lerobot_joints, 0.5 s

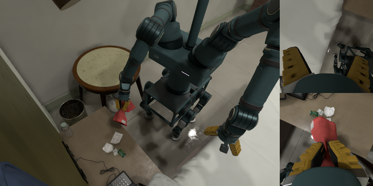R joints -32 83 -40 116 -30 -45 30, 510 -95 594, 46 23 -86, 44 -90 0, 5. L joints 19 29 -19 115 -17 27 -20, 420 430 782, 0 0 -100, 0 -100 0, 87. Torso joints 8. Camera 877 382 1455, -47 -43 -77, -69 72 2
{"right_j1.pos": -32.0, "right_j2.pos": 83.2, "right_j3.pos": -40.2, "right_j4.pos": 115.9, "right_j5.pos": -30.5, "right_j6.pos": -44.8, "right_j7.pos": 30.1, "right_grip.pos": 6, "left_j1.pos": 18.9, "left_j2.pos": 28.7, "left_j3.pos": -18.7, "left_j4.pos": 115.3, "left_j5.pos": -17.0, "left_j6.pos": 26.8, "left_j7.pos": -20.0, "left_grip.pos": 100, "t1.pos": 8.1}

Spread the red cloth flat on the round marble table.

{"right_j1.pos": -22.8, "right_j2.pos": 83.5, "right_j3.pos": -48.1, "right_j4.pos": 130.1, "right_j5.pos": -34.6, "right_j6.pos": -66.2, "right_j7.pos": 19.8, "right_grip.pos": 6, "left_j1.pos": 18.9, "left_j2.pos": 28.8, "left_j3.pos": -18.7, "left_j4.pos": 115.3, "left_j5.pos": -17.0, "left_j6.pos": 26.7, "left_j7.pos": -20.0, "left_grip.pos": 100, "t1.pos": 8.4}
